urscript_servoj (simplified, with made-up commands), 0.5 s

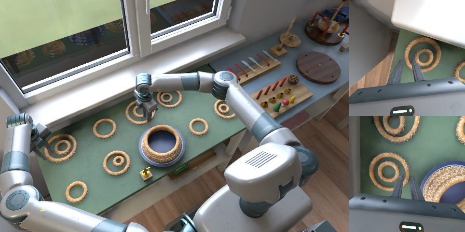R joints 81 12 -86 75 -99 90 -32, 681 -12 43, 0 0 -100, -100 -8 0, 22. L joints 89 46 -99 60 -86 82 -141, 729 474 57, 0 0 -100, 42 -91 0, 30. Torso joints 608. Base. Camera 31 286 1131, 45 -32 -83, -53 -85 4
right: servoj([1.4180, 0.2101, -1.4991, 1.3043, -1.7294, 1.5665, -0.5647])
right: rq_move(210)
left: servoj([1.5596, 0.7951, -1.7215, 1.0475, -1.4987, 1.4262, -2.4576])
left: rq_move(195)
set_torso([0.608])
set_base([0.000, 0.000, 0.0000])

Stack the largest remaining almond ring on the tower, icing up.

right: servoj([1.3841, 0.2067, -1.5164, 1.2872, -1.7548, 1.5322, -0.5742])
set_base([0.000, 0.000, -0.0003])
